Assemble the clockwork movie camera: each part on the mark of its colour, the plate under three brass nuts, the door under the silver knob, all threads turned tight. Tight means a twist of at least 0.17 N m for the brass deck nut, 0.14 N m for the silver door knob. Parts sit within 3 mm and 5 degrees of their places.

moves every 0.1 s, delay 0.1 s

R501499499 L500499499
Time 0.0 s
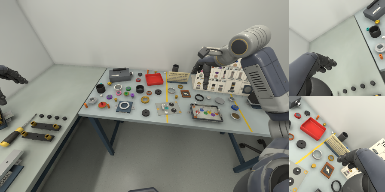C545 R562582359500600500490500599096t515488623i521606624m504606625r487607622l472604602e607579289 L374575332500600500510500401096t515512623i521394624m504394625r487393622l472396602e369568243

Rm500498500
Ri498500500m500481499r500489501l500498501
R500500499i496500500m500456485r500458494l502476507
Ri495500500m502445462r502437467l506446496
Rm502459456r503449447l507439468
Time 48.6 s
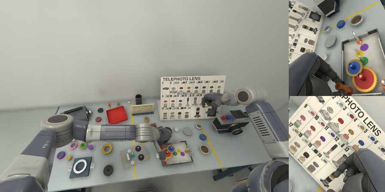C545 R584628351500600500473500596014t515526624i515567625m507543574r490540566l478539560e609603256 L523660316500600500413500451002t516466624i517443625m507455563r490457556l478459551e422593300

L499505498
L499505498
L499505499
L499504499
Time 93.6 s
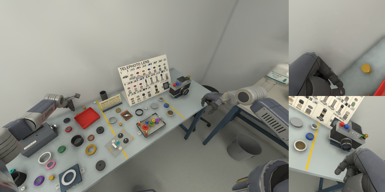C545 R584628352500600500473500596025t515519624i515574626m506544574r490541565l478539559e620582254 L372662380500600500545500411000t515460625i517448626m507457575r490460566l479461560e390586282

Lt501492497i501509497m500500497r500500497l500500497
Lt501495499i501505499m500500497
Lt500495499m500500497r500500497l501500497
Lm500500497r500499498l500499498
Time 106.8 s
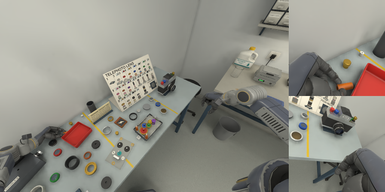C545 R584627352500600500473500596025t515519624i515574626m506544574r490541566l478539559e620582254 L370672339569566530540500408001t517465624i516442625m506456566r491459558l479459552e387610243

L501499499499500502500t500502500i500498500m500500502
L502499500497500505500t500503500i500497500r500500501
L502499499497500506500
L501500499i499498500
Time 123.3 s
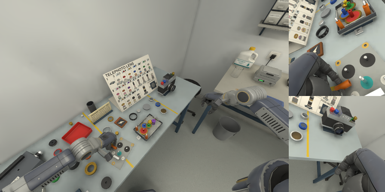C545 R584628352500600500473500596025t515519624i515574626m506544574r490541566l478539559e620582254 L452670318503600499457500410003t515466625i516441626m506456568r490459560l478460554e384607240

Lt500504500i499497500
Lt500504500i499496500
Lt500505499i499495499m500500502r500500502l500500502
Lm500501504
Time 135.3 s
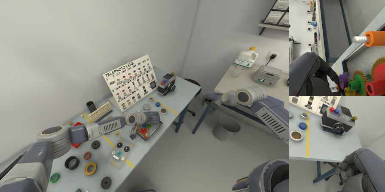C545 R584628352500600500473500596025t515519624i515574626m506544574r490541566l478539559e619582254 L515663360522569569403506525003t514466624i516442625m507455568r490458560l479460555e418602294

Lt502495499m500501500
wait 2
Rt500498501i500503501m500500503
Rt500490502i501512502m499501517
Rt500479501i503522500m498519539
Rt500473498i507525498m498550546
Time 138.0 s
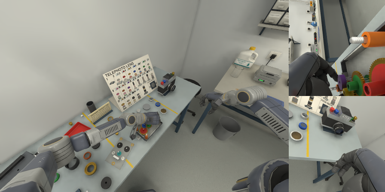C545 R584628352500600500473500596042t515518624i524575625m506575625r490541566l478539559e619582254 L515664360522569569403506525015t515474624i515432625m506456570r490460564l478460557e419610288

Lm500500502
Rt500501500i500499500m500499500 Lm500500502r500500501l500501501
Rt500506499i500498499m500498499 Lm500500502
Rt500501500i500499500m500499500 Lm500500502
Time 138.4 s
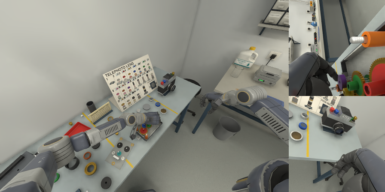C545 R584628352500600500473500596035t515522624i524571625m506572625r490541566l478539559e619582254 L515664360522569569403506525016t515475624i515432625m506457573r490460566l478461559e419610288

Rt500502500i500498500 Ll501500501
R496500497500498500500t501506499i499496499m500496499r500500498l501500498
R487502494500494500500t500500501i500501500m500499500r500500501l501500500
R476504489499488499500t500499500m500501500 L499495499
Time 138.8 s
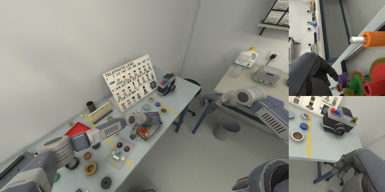C545 R582628351500600500469500595027t515526624i523568625m506568624r490540565l479539558e619583254 L515664360522569569403506525016t515475624i515432625m506457574r490460566l479461560e419610288

R464507485499482499500m500502501 L499488499
R457508482499479499500t500499500e498503509 L496481498500499500500
R455509481498478499500e498502512 L490476495499497500500
R455509481498477499500e496503516 L482471492497493501500
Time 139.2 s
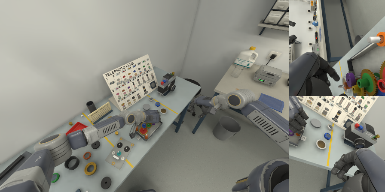C545 R565632344502600498442503581032t515523624i524570625m506571625r490540566l479539559e618584257 L513656359520570569403506523016t515475624i515432625m506457574r490460566l479461560e415606289

R455509481499477499500e495504518 L471469488495489501500
R455509480499477499500e494505520 L462469486494485501500
R455509480499478499500e492505524 L458471486493483501500
R455509481499478499500e490504527 L457473486493482500500
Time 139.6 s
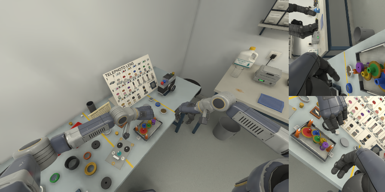C545 R545636336505600497418505556032t515523624i524570625m506571625r490540566l479539559e616586266 L498643354505576565400505502016t515475624i515432625m506457574r490460566l479461560e404606281

R455510481499477499500e488504530 L456475486493482500500
R455510481499477499500 L456477486492482500500
R456510481499478498500 L456478486492482499500
R456510481500478498500 L456479486492483499500
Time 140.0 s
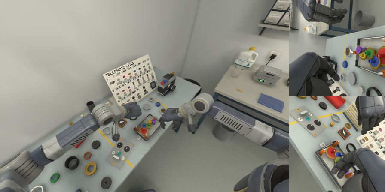C545 R528640329507600498404508528032t515523624i524570625m506571625r490540566l479539559e612588276 L480634349491581557403505478016t515475624i515432625m506457574r490460566l479461560e398608273

R456510480500478499500e475502536 L455479485492483498500
R456510480500478499500 L455480485493482498500
R456510481500477498500 L455480486493482498500
R456510481500477498500 L455481486493483497500
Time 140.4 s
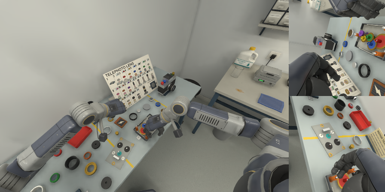C545 R509645321511599501401511494032t515523624i524570625m506571625r490540566l479539559e601589291 L460625343480587545412504452016t515475624i515432625m506457574r490460566l479461560e392608264

R456510480501478499500 L455481485493483496500e486493482
R456510480501478499500 L455481485493482496500e486491483
R457511480501478499500 L455481486494482496500e488492482
R457511480501478499500 L454482486495482495500e490493482
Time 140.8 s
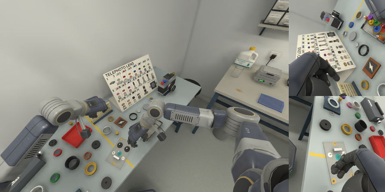C545 R487651312513599506411514457032t515523624i524570625m506571625r490540566l479539559e578592308 L437616335475593528431503428016t515475624i515432625m506457574r490460566l479461560e385605253

R457511481501478499500 L454482486495483495500
R459511481501478499500e447501513 L455482486495483495500
R463512482501480499500e449499508 L455482486495482494500
R468511485501483500500e457501503 L454483485496482494500
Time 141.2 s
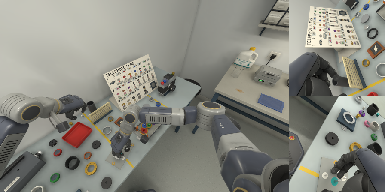C545 R469656305512599511430517431032t515523624i524570625m506571625r490540566l479539559e555592315 L417609329478597514453502412016t515475624i515432625m506457574r490460566l479461560e382602244

R476510488501487500500e466502500 L454483485496482494500
R485508492501492500500 L455483485497483494500e491487483
R494504496 L455483485498483494500e491485482
R500500498500499501500 L455483485498482493500e493487484
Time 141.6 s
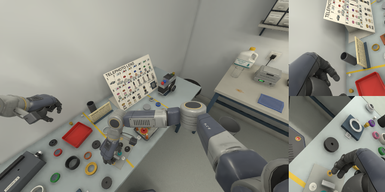C545 R461660301511598514440518422032t515524624i524570625m506571625r490540566l479539559e544593315 L396602323485599505478502402016t515475624i515432625m506457574r490460566l479461560e378597236

R502499499 L455483485498482493500
L456484485499483494500
L459486486499484494500
L465487488500487495500
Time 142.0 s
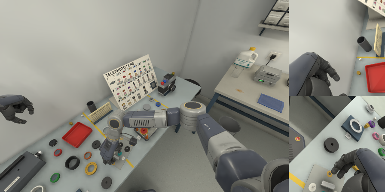C545 R461660301510599514440517422032t515524624i524570625m506571625r490540566l479539559e545593315 L377595317496600500505500400016t515475624i515432625m506457574r490460566l479461560e376593231

L473490490500490496500e497492494
L483493493500493498500e497493495
L493496496500496499500
hold
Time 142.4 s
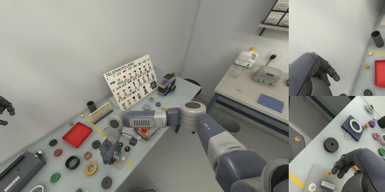C545 R461660301510599514440517422032t515524624i524570625m506571625r490540566l479539559e545593315 L368592314501600500516500401016t515475624i515432625m506457574r490460566l479461560e375590229

hold
hold
hold
hold
R502499499 L503500500
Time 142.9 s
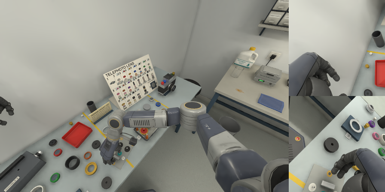C545 R461660301510599514440517422032t515524624i524570625m506571625r490540566l479539559e545593315 L368592314500600500516500401016t515475624i515432625m506457574r490460566l479461560e375590229

hold
hold
hold
R501506500t500502500i500499500m500498500
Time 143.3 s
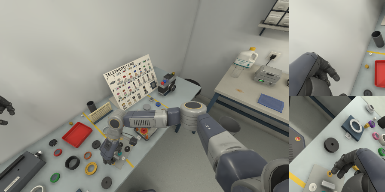C545 R462660301510599514440517422032t515524624i524570625m506571625r490540566l479539559e545593315 L369592314500600500516500401016t515475624i515432625m506457574r490460566l479461560e375591229

R500514500t500505500i500495500m500495500
R501521499m500495500
R501523499t500504500i500495500m500496500
R501517499t500503499i500499499m500498499r500500499
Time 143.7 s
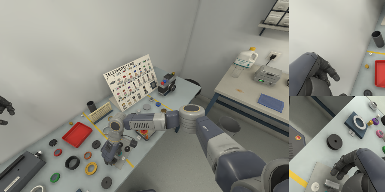C545 R461668302510599514440517422022t515528624i524566625m506565625r490540566l479539559e544597313 L369592314500600500516500401016t515475624i515432625m506457574r490460566l479461560e375591229

R501509499t500501500i500499500m500499500r500499500
Rt500504499i500498500m500498499r500500499
Rt501508498i499496500m500496499r500500497l500500498
Rt501512497i499494499m500494498l500500497
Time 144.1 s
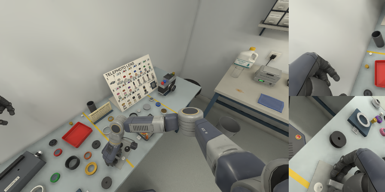C545 R461670302510599514440517422015t515533623i524563625m506563624r490540565l479539559e544598312 L369592314500600500516500401016t515475624i515432625m506457574r490460566l479461560e375591229

Rt500497501i500502500m500501501r500500501l500500501
Rt499493502i501502501
R501500499t499493502i501498501
R501501499i500497501
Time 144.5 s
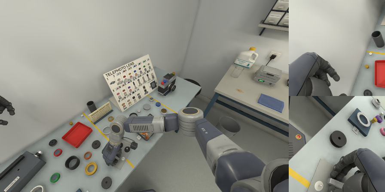C545 R461670302510599514440517422017t515531624i523562625m506563625r490540566l479539559e544598312 L369592314500600500516500401016t515475624i515432625m506457574r490460566l479461560e375591229

Rt500499500i500496500
R502502500i500495500
Ri500495500
Rt500503500i500500499
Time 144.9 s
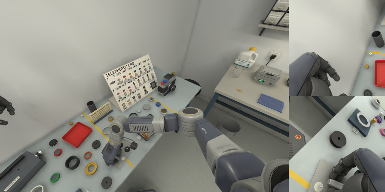C545 R461670301510599513440517422015t515529624i524556625m506563625r490540566l479539560e544598312 L369592314500600500516500401016t515475624i515432625m506457574r490460566l479461560e375591230

Rt501510498i499499499m500497499r500500499l500500499
Rt501516496i499496498m500494498r500500497l501500497
Rt501518494i499493498m500492498
R501501499m500494498r500500497
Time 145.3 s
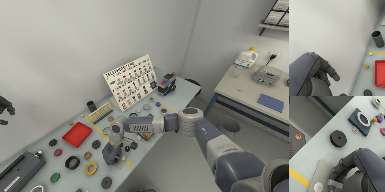C545 R461671302510599514440517422008t515534624i523555625m506559624r490540564l479539558e544598312 L369592314500600500516500401016t515475624i515432625m506457574r490460566l479461560e375591229

Rt502516494i498491497m500495498r500500497l501500497
Rm500495498
Rr500500497
R501499499r500500497l500500498
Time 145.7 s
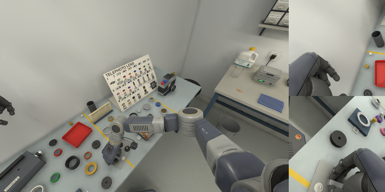C545 R461671302510599513440517422007t515534624i523555625m507558624r490540561l479539555e543598312 L369592314500600500516500401016t515475624i515432625m506457574r490460566l479461560e375591229

R502495499e499494503
R501488499
R501481500r500501498l500501498
R502476500500503500500
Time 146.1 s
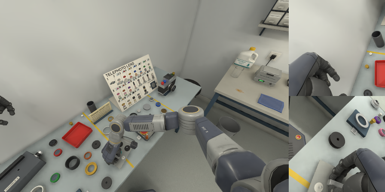C545 R461668301510599514440517422007t515535623i523555625m507558624r490540559l479539553e544596313 L369592314500600500516500401016t515475624i515432625m506457574r490460566l479461560e376591229

R504471503501507500500
R508472507501513500500t502516495r499501499l500501499
R511477511500519500500e521489505
R512482513500522500500e522491503
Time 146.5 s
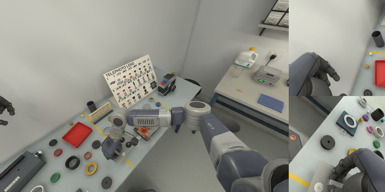C545 R464655305513598512426517435007t515535624i523555625m507558624r490541557l478541551e551591315 L369592314500600500516500401016t515475624i515432625m506457574r490460566l479461560e376591229

R512486513500523500500r500502499l500501500e522494501
R512489513500524500500e521496500
R512491513500524500500e520496499
R513492513500524500500e519496498
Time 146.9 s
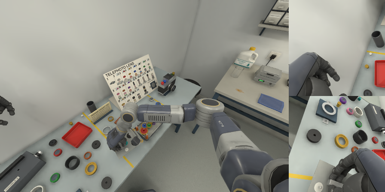C545 R469650310516599507410517461007t515535624i523555625m507558624r490543556l478542551e559589315 L368592314500600500516500401016t515475624i515432625m506457574r490460566l479461560e375591229

R513493513500523500500e518497497
R513495513500523500500e516498497
R513495514500524500500
R513496513500524499500
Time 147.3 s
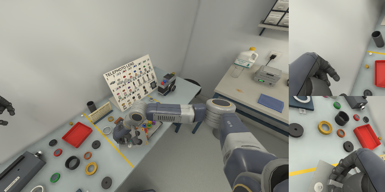C545 R474648316517599501402517495007t515535624i523555625m507558624r490543556l478542551e567588314 L368592314500600500516500401016t515475624i515432625m506457574r490460566l479461560e375591229

R513496513501524499500
R513497513501524500500
R513497513500523500500e510501496
R513497513500523500500e508500497
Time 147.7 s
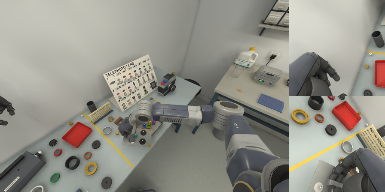C545 R480647323516599494408517535007t515535624i523555625m507558624r490543556l478542551e574589311 L368592314500600500516500401016t515475624i515432625m506457574r490460566l479461560e375591229

R513498514500524500500e507503496
R513499513500524500500t503516494i499490496e505505496
R513499513500524500500e503504497
R513499513500524500500
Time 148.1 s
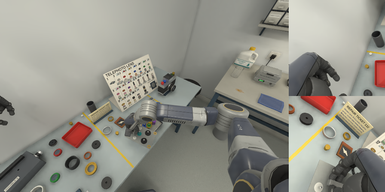C545 R485646328513599489424517562007t515535624i524555625m507558624r490543556l478542551e577590310 L368592314500600500516500401016t515475624i515432625m506457574r490460566l479461560e375591229

R513498513500523500500
R513499513500523499500
R513500513500524499500
R513500513500524500500e498504499
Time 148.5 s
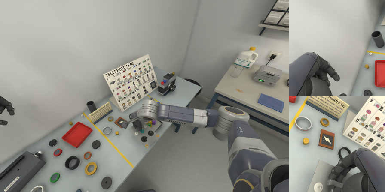C545 R491646335508598484455518588007t516535624i525555625m507558624r490543556l478542551e577594308 L368592314500600500516500401016t515475624i515432625m506457574r490460566l479461560e375591229

R514500513501523500500e498502499
R514500513501523500500e496503500
R513501512500524500500e494505500
R513501512500524500500e493505500
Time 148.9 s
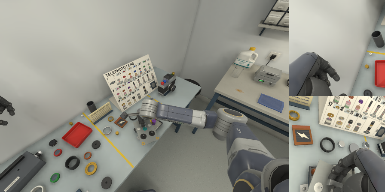C545 R496647341502599483489517598007t516535624i525555625m507558624r490543556l478542551e576595308 L368592314500600500516500401016t515475624i515432625m506457574r490460566l479461560e375591229

R513501513500523500500t504515495i497491496m499494497e493504501
R514501513500523500500e492504501
R514501512500524500500e492503501
R514502512500524499500e491502502
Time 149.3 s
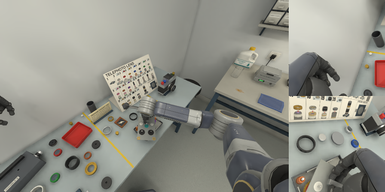C545 R501648347495599484525517595007t517534624i524555625m506557623r490543556l478542551e573597307 L368592314500600500516500401016t515475624i515432625m506457574r490460566l479461560e375591229

R513503512500523499500e490503502
R513503512500523500500t502516494i498490496m500496498e491503502
R513503513500523500500e491503502
R513503512500522500500e490502502
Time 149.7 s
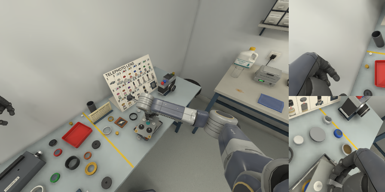C545 R507649353490599486557517580007t516534624i524555625m506557623r490543556l478542551e569599308 L368592314500600500516500401016t515475624i515432625m506457574r490460566l479461560e375591229

R512503510500521500500e491502501
R510504508500517500500e492502501
R507506506500512500500e494501501
R505504503500507500500
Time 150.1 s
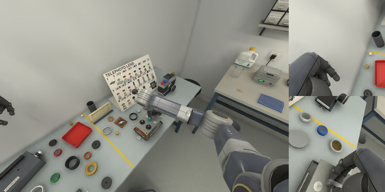C545 R511652357487599489576517563007t516534624i524555625m506558623r490543556l478542551e566600309 L368592314500600500516500401016t515475624i515432625m506457574r490460566l479461560e375591229

R503501500500503500500
hold
R501499499
hold
R500501499499498500500
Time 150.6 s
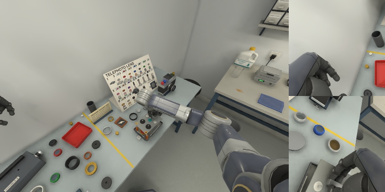C545 R511652358487599490578517560007t516534624i524555625m506558623r490543556l478542551e565600309 L368592314500600500516500401016t515475624i515432625m506457574r490460566l479461560e375591229

R499503498499494499500
R499503498499494498500
R500501498
hold
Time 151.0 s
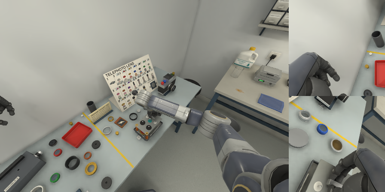C545 R510654357490599487574516565007t516534624i524555625m506558623r490543556l478542551e565600309 L368592314500600500516500401016t515475624i515432625m506457574r490460566l479461560e375591229

Rt501516495m499496499
hold
R501500499
R501502499
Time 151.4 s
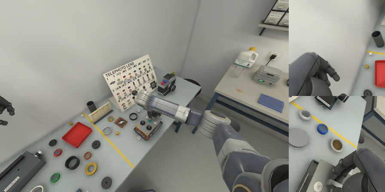C545 R510654357490599487574516565007t516534624i524555625m506558624r490543556l478542551e565600309 L368592314500600500516500401016t515475624i515432625m506457574r490460566l479461560e375591229

R501503499
R501504499
R501505499
R501505499
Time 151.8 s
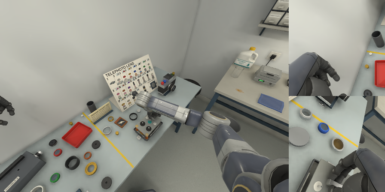C545 R510656357490599487574516565007t515534624i524555625m506558624r490543556l478542551e565601308 L368592314500600500516500401016t515475624i515432625m506457574r490460566l479461560e375591229

R501504499
R501504499
R501505499
R501504499
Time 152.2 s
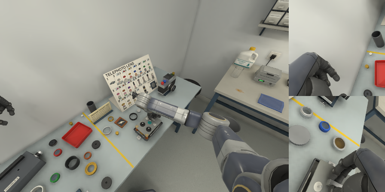C545 R510658357490599488574516565007t515534624i524555625m505557624r490543556l478542551e564602308 L368592314500600500516500401016t515475624i515432625m506457574r490460566l479461560e375591229

hold
R501503499
hold
hold
R501499500500500500500
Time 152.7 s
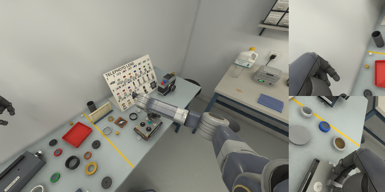C545 R510658358490599488574516565007t515534624i524555625m505557624r490543556l478542551e564602308 L368592314500600500516500401016t515475624i515432625m506457574r490460566l479461560e375591230

hold
hold
R501500499
hold
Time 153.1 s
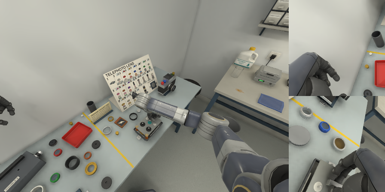C545 R510658358490599488574515565007t515534624i524555625m505557624r490543556l478542551e564602308 L368592314500600500516500401016t515475624i515432625m506457574r490460566l479461560e375591229

R501499499
hold
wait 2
R501500499t502510497i498493498m500498499
R501502499t500502500i500499500m500499500
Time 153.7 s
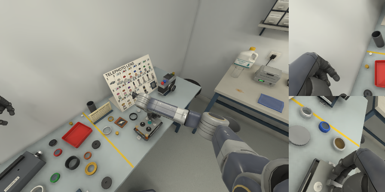C545 R510658358490599488574515565007t515534624i524555625m505557624r490543556l478542551e564602308 L368592314500600500516500401016t515475624i515432625m506457574r490460566l479461560e375591229

R501504499t500499500i500501500m500501500
Rt500498499i500503499m500503500
R501503498499499501500t500497499i500504499m500505500
Rt500496500i500507500m500507501r500499501l500499501
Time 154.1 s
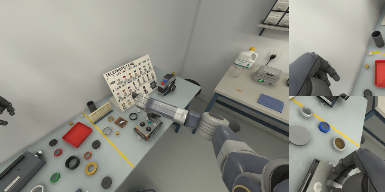C545 R510658358490599488574515565010t515532624i523557624m505557623r490543556l478542551e564602308 L368592314500600500516500401016t515475624i515432625m506457574r490460566l479461560e375591230

Ri500507501m501509502r500499502l500500503
Rm501511503r500498506l500499504
Rm502512504r500499504l501497504
Rm502511503r500497504l501498505
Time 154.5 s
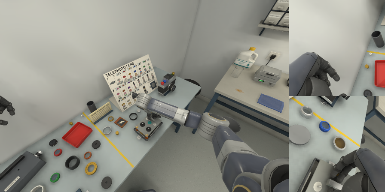C545 R510658358490599488574516565017t516529624i523563625m505561623r490542558l478541553e564602308 L368592314500600500516500401016t515475624i515432625m506457574r490460566l479461560e375591230

R501500500i500502501m502512504r500498503l500500503
R501495500t498498500i500502501m502513504r500499503l500501503
R501488501l501500502
R501481501t498499500m501509502r500501502l501500501
